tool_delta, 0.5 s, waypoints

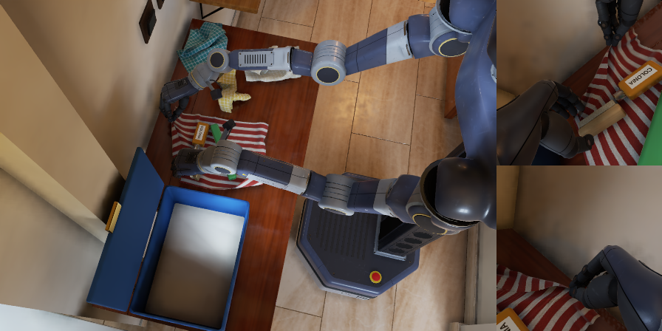R -211 1179 630, -26 90 -34, -93 -32 -15, 0, tips 16 40 125, 21 49 125, 7 46 125, -12 47 121, -28 49 109. L -133 1180 468, 2 100 4, 95 -1 -30, 40, tips 15 -19 124, 21 -74 125, 4 -74 126, -12 -75 122, -27 -77 109. Base. Camera 1233, 2 93 37, 100 -2 0

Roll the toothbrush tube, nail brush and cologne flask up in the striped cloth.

R500500500t503532484i498482491m498492495r500500500l500500500 L504504495502500499501t500500500i500500500m500500500r500500500l500500500 B500500500
